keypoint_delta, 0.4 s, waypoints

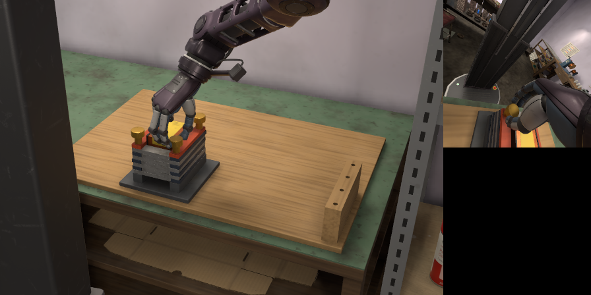R -77 566 986, 0 100 0, -80 0 -60, 25, tips 13 21 104, 20 59 105, 5 60 105, -8 34 55, -18 33 50. Base. Camera 700, 1 51 86, 100 -1 0

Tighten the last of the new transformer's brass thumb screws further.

R500503500503499503496499497t500499501i500499500m500499501r500500500l500500500 B500500500
